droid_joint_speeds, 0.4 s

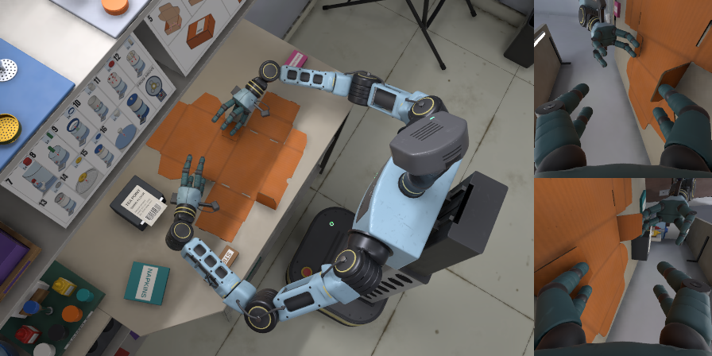R joints 45 24 -39 67 105 -59 -71, 605 -30 70, 22 91 -34, 8 33 94, 89, tips 19 -53 131, 19 53 131, -19 53 131, -19 -54 131. L joints 39 43 -35 78 121 -57 -73, 593 154 108, 34 -90 -26, -9 25 -96, 91, tips 19 54 131, 19 -53 131, -19 -53 131, -19 53 131. Torso joints 678. Base. Camera 225 529 1491, 12 -31 -94, -88 -48 5

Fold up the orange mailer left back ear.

[0.00, 0.00, 0.00, 0.01, 0.00, 0.00, 0.01, 0.05, 0.000, 0.000, 0.000, 0.000, 0.000, 0.000, 0.000, 0.000, 0.000, 0.000, 0.003, 0.000, 0.19, -0.19, -0.33, 0.03, -0.39, 0.21, 0.34, 0.20, -0.003, 0.001, 0.001, 0.000, 0.000, 0.000, 0.000, 0.000, 0.000, 0.000, 0.000, 0.000, 0.000, 0.000, 0.000, 0.000]
